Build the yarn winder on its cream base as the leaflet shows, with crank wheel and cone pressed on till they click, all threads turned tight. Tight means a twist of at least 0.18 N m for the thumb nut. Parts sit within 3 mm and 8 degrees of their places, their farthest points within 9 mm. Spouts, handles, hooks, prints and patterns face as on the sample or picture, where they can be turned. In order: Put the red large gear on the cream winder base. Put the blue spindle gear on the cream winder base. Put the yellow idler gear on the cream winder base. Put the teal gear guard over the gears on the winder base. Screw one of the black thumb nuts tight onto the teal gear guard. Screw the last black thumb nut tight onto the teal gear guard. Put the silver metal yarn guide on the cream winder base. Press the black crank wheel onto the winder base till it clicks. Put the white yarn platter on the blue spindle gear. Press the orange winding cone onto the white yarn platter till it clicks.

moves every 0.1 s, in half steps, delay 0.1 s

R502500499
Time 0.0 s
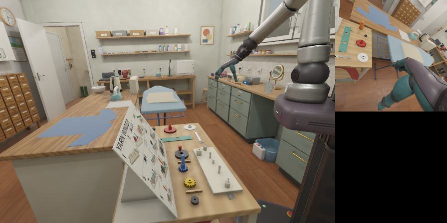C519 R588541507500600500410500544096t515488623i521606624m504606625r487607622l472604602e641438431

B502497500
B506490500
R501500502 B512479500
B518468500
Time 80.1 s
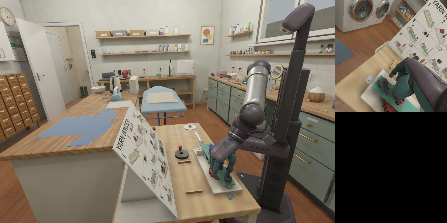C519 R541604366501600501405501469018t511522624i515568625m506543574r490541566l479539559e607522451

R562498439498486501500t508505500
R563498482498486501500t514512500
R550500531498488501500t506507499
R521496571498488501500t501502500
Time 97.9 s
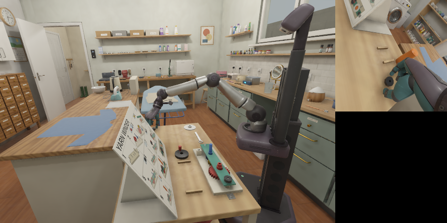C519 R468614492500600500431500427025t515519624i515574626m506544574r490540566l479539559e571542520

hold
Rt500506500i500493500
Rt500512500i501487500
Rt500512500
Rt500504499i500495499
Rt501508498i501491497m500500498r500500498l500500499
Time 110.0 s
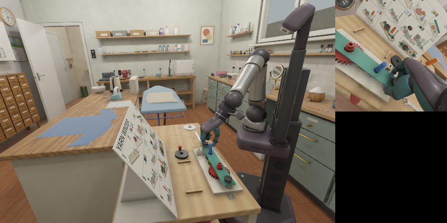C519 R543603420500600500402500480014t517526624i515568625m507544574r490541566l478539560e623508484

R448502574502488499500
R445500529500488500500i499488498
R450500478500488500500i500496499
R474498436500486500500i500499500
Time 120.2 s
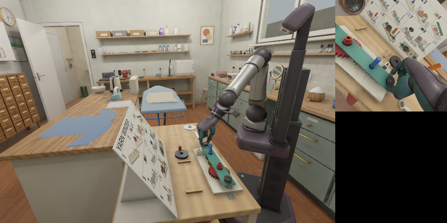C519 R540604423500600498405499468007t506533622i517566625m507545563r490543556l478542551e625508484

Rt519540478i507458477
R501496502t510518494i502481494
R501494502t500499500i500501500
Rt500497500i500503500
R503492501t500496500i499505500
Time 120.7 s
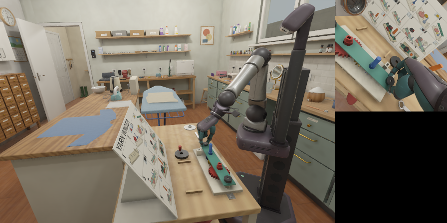C519 R540604423500600499405500468008t506532623i518566625m507545562r489543556l478542551e625508484

R501490502t505486500i499511500m500499504r500499504l501499503
R501482502t508486501i498512500m500499506l500499503
R503474501t507491501i498506500r500498507l501498506
R503466501t505498501i499498500m500500506l500499504
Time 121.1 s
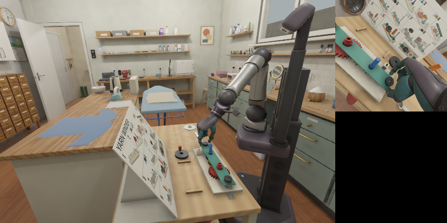C519 R540603423500600499405500468024t510521623i517577625m507544566r490542559l478541553e625508484

R503462501m499500506r500500504l500500503
R501470502r500500502l500500502
R501480502r500500502
Rm500500501
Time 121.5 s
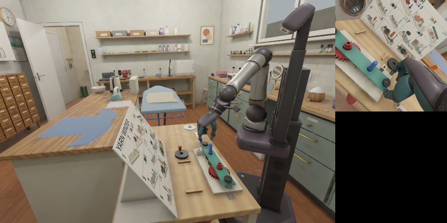C519 R540598423500600499405500468025t514519624i516575625m506543573r490541564l478540557e627507486

Ri499499500r500500502l501500501
hold
hold
Rl500499501
hold
R501500502
R499500503l501500500
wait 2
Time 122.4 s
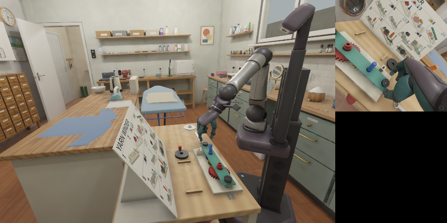C519 R540597423500600499405500468025t514519624i515574625m506543574r490541566l478539560e627507486

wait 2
Rt500497501i500505501
Rt500488502i500515502
Rt500477501i500524500
Rt501474498i501525497
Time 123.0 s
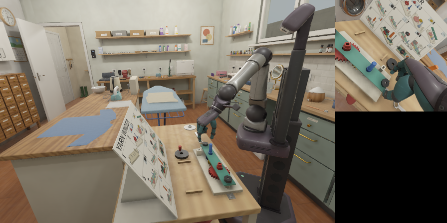C519 R540597423500600499405500468037t514512626i515584627m506543574r490541566l479539560e627507486

Rt501481497
hold
hold
hold
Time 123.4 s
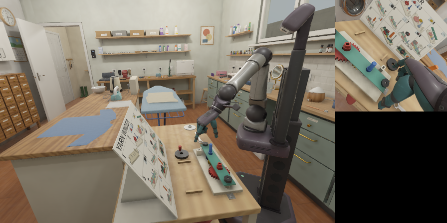C519 R540597423500600499405500468071t515488623i516605624m506543574r490541566l479539560e627507486

Rt500499500
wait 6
Rt500503501i500499501
R501500506t500513501i499483499
R502502511500502500500t500513501i500482497
R501506518500504500500t500512500i500485495
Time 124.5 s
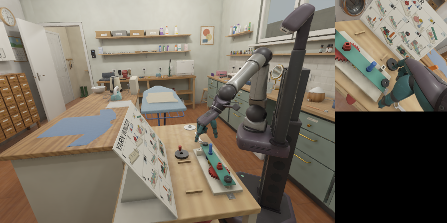C519 R540597424500600499405500468059t515495625i515595625m506543574r490541566l479539560e627507486

R501508525t500508496i501487484
R500510532500506500500t500510490i501489486
R500512539500506500500t500512483i501490489
R498514545500508500500t500509486i501491497
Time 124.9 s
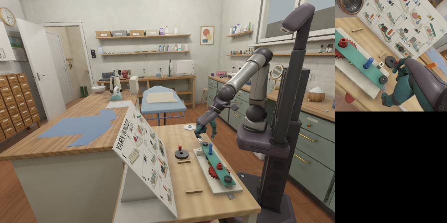C519 R540598427500600499404500471036t516509619i516577609m506543574r490541566l479539560e628507487

R498516552500510500500t501510491i501495500
R497520559500512500500t501510496i500495500
R498520564501512502500t501510499i500496500
R499522566501512502500t500501499i500497499
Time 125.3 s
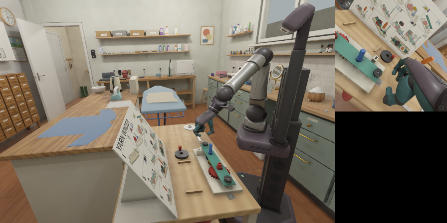C519 R539601435500600499403500476019t517522606i517570608m506543574r490541566l479539560e630507488

R497522567501512502500t500507497i502489495m500500498r500500498l500500498
R497522567500512500500t500501500i500499500m500500501r500499500l500500501
R499522566502512499500m500500501l500500501
R499520563502510499500t501501500i500500501m500500501l500500501
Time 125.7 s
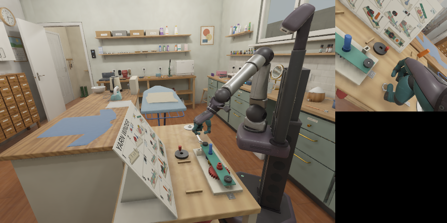C519 R538605445500600499402499482011t517527605i518564606m506543573r490540566l479539559e631507490

R499520558502510499500t501501501i500502501
R498516552500510500500
R498514545500508500500
R499512538500506500500m500500501
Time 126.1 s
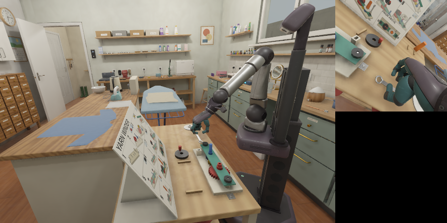C519 R538608454500600500401500487012t518528607i518566608m506543574r490540566l478539560e632507490

R500510532500506500500
R501508525
R499504519
R500502512501502502500
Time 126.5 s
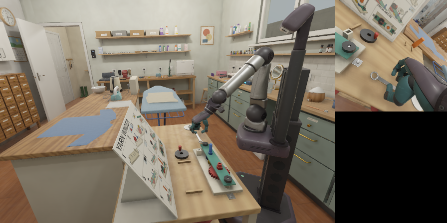C519 R538610459500600500400500490012t518528607i518567608m506543575r490540566l478539560e632507490

hold
hold
hold
hold
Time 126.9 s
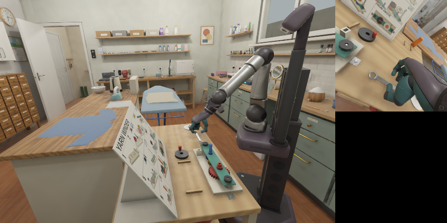C519 R537610460500600500400500491012t518528607i518567608m506543575r490540566l478539560e632507490

hold
R502514503
R502530503
R502542503499498498500
R503542501
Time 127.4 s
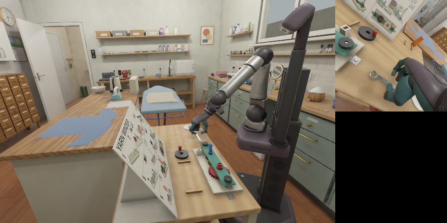C519 R537612460500600500400500491012t518528607i518567608m506543575r490540566l478539560e631507490

R501530502
hold
hold
R503502501
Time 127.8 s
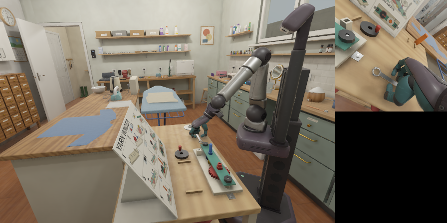C519 R537617460500600500400500490012t518528607i518567608m506543575r490540566l478539560e627507488

R503500501
hold
hold
R501504502
R501508502501502502500
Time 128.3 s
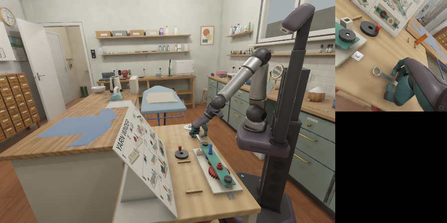C519 R538617460500600500400500490012t518528607i518567608m506543575r490540566l478539560e627507488

R501512502
R503514501
hold
R501498502
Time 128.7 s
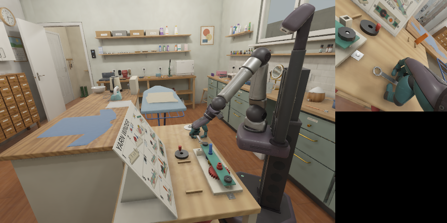C519 R537619460499600500400499491012t518528606i518567607m506543575r490540566l478539560e626507487

R501498502t500499500
hold
Ri499500501
hold
Ri499500501
Rt500505500i500495500
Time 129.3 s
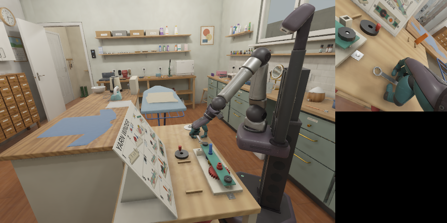C519 R537618460500600500400500491013t518527606i517567608m506543575r490540566l478539560e626507487

hold
Ri501495500
Ri501495500
Rt500501500i501495500
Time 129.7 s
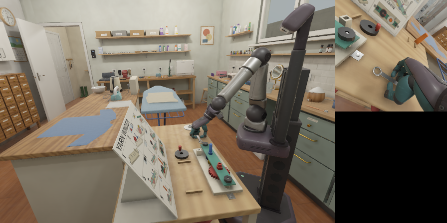C519 R537619460500600500400500491006t518531606i518562608m506543575r490540566l478539560e626507487

Rt500502500i500495500
Rt500503500i500495500
Rt500504500i500495500
R503500501t500502498i500497498m500500499
Rt501508495i502492494m500500497r500501498l501500498
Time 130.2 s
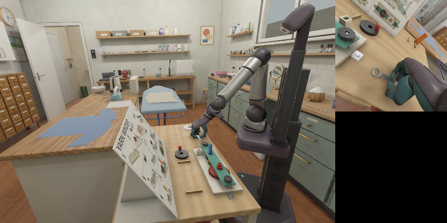C519 R537618460500600500400500491001t517534607i518557609m506543575r490540566l478539560e626507487

R503502501t502514491i503487490r500500497
Rt502516491i503485490m500500497l501501497
Rt502517491i503484490m500500497r500500497
Rm500500497r500500497l501500497
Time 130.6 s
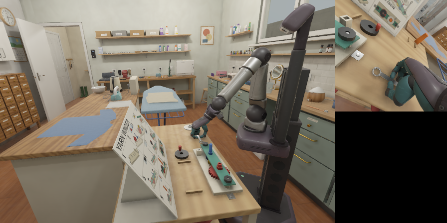C519 R537619460500600500400500491001t518534606i519557608m506543571r490540563l479540557e626507487

R501502502m500500497l500500498
Rm500500497r500500497l500500498
Rm500500497l500500498
hold
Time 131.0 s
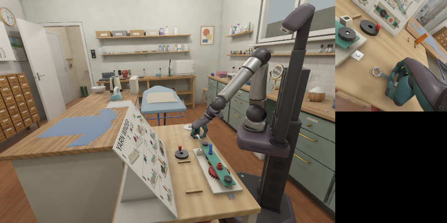C519 R537619460500600500400500491001t518534606i519557608m506543567r490540560l479540555e626507487

Rm500500497r500501497l500501498
hold
hold
R500488500m500501499r500501499l500501499
R499480494499500498500
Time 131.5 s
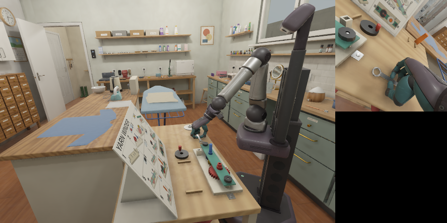C519 R537619460500600500400500491001t518534606i519557608m506543564r490541557l478541552e626507487

R490472478495498499500
R480472458493498500500i503484489m500501499r500501499
R468478433488498500500
R462488418486498499500
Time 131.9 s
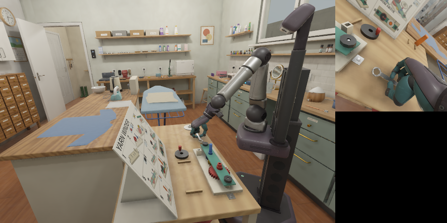C519 R536615457500600498400500490001t518534607i519557608m506544563r490542557l478542552e627507488

R461494414486498499500
R464498422487498498500
R471498438490498499500
R479500456493498500500
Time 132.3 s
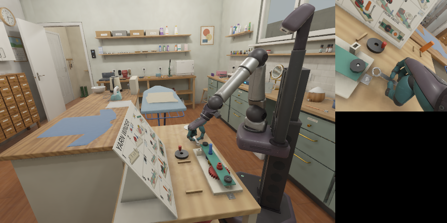C519 R530614444501600492401500489001t518534607i519557608m506545563r490542556l478542551e620508484

R489500474
hold
R500498496498500501500
R500498500498500501500
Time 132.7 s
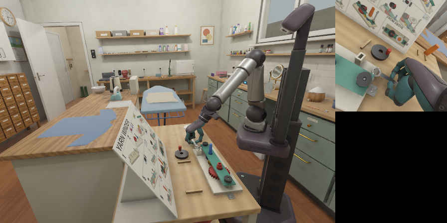C519 R527614439502599489401500489001t518534607i519557608m506545563r490542556l478542551e616509482

hold
hold
R501502502
R499506503
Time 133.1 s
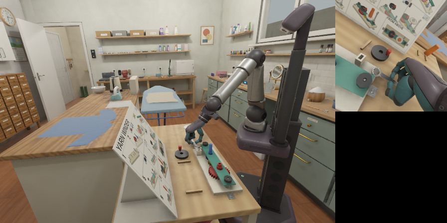C519 R527614438501599488401500489001t518534607i519557608m506545563r490542556l478542551e616509482

R499510503
R498510504
R499508503
hold
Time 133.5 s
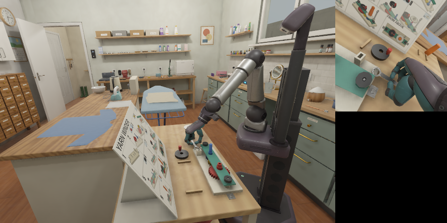C519 R527616438501599488401500489001t518534607i519557608m506545563r490542556l478542551e615510481

hold
hold
Rt501509496i502491495
Rt500500501i500499500
Rt500498500i500502500
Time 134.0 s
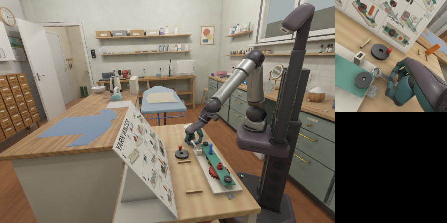C519 R527616439501599488401500489001t518534607i520556608m506545563r490542556l478542551e615510481

Rt500495502i499505500
Rt499492499i498510499m500499503r500499502l500500501
Rm500499507r500497503l500499504
Rt499498499i498505500m500499508r500499506l500499503
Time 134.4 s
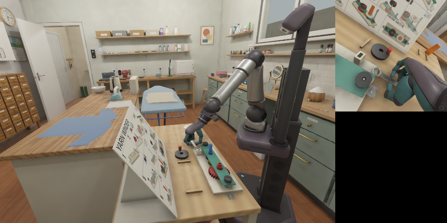C519 R527617438501599488401500489011t518528607i518563608m506544564r490541557l478542552e615510481

Rt500501500m500499507r500499504l501498505
R501496502i500499500m500500505r500500503l501499504
R503492501t500501500r500500502l500500503
R502482499r500500502l500500502
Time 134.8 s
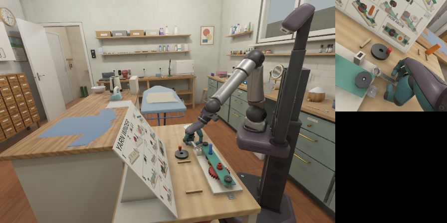C519 R527616438501599488401500489012t518528606i517566608m506543573r490540562l478539557e615510481

R502470499m500500501r500500502
R501454502r500500502
R501440502r500500502l501500501
R501442502
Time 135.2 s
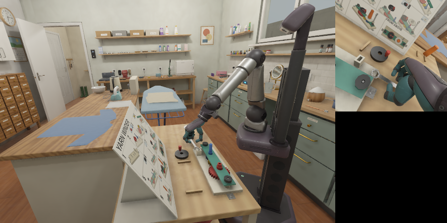C519 R527612438501599488401500489011t517528606i517566608m506543574r490540565l478539559e617509483

R503458501
hold
hold
hold
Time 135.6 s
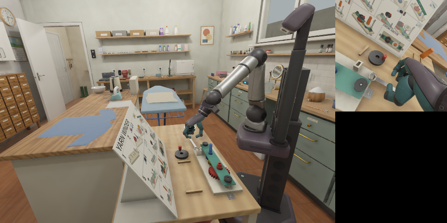C519 R527606438501599488401500489011t517528606i517566608m506543574r490540566l479540560e620508485

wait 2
Rt500497504i499504506m500500504
Rt500487514i498516515m499502521
Rt501474518i502530517m498523542
Rt499467513i506532510m500555546
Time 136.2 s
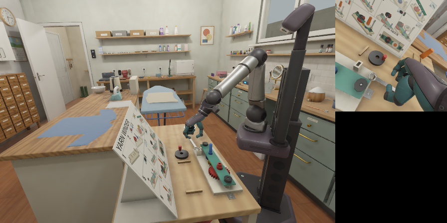C519 R527606438501599488401500489017t517525612i516571615m506543580r490540566l479540560e620508485

Rt499472504i505521503m501555530
Rt497484498i505510499m502542509
Rt498493498i503504499m501519500
hold
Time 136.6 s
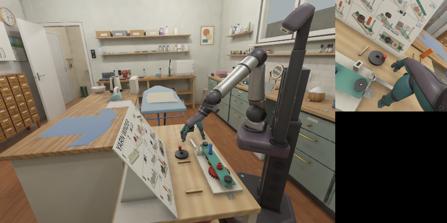C519 R527606438501599488401500489096t516490624i521604625m506598626r490540566l479540560e620508485

hold
Rt500508501i500494501m500494500
R502498499t500511501i500488501m500488500
Rt500515501i500487501
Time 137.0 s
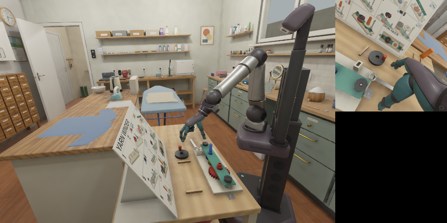C519 R527606438501599488401500489096t515488623i524606624m506606625r490540566l479540560e620508485

Rt500513500i500489500m500488500
Rt500512500i500489500m500488500
Rt500514500i500489500m500488500
Rt500514500i500489500m500488500
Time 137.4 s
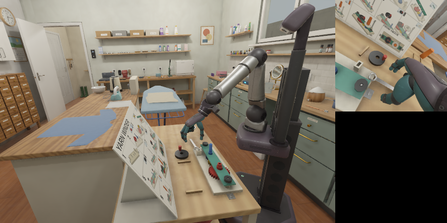C519 R527606438501599488401500489067t515506624i524588626m506589625r490540566l479540560e620508485

Rt500512500i500489500m500488500
Rt500509500i500488500m500488500
Rt500508500i500489500m500488500
Rt500505499i500496499m500496499l500500499
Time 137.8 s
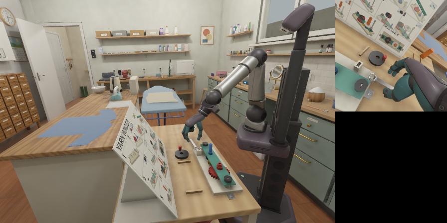C519 R527606438501599488401500489038t515521624i524574626m506574626r490540566l479540560e620508485

Rt500502500i500496500m500496500l500499500
Rt500503499i500496499m500497499
Rt501514496i499490498m500491497r500501498l500500498
Rt500503499i500498499m500498499r500501500l500501500
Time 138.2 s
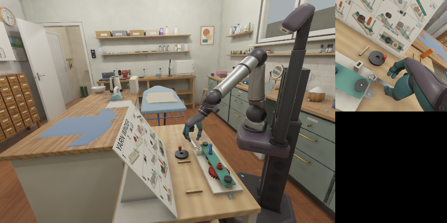C519 R527606438501599488401500489026t515526624i524567625m506568625r490540566l479539559e620508485

Rt501512497i499495498m500495498r500500498l500501499
Rt499493502i501505501m500504502r500500502l500500501
hold
R502498499t499491503i501505502
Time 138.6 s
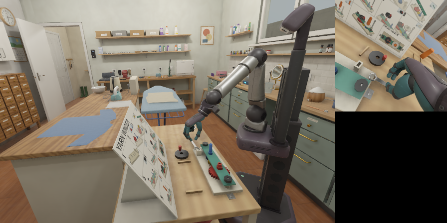C519 R527606438501599488401500489012t516535622i523562624m506563623r490540564l479540559e620508485

R503500498
R502500496
hold
R502500496
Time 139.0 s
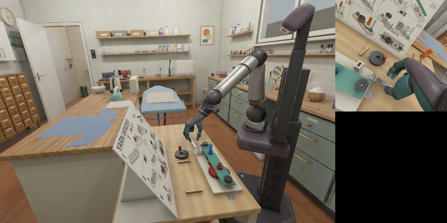C519 R527606438501599488401500489025t514526625i524567626m506566625r490541566l478539559e620508485

R503502498
R503504498
R503504498
R502506499
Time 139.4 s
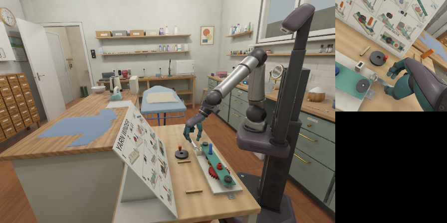C519 R527606437501599488401500489025t514526625i524567626m506566625r490541566l478539559e620508485

R503506501
R503506501
R503504501
R503504501
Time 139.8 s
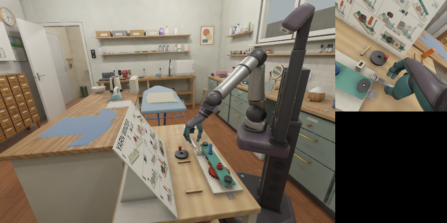C519 R527607437501599488401500489025t514526625i524567626m506566625r490541566l478539559e619509484

R501504502
R501504502
R501504502
hold
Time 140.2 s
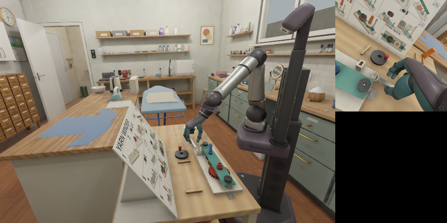C519 R527608437501599488401500489025t514526625i524567626m506566625r490541566l478539559e619509484

R503502501
R503502501
hold
hold
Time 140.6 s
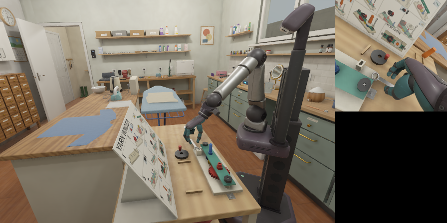C519 R527608437501599488401500489025t514526625i524567626m506566625r490541566l478539559e619509484

hold
R501508502
R501518502
R503524501500498500500
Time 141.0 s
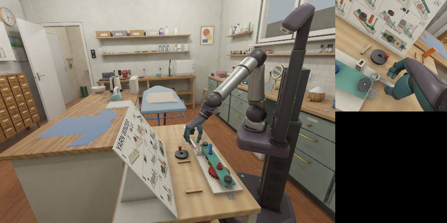C519 R527609437501599488401500489025t514526625i524567626m506566625r490541566l478539559e619509484

R503524501
R503516501
hold
hold
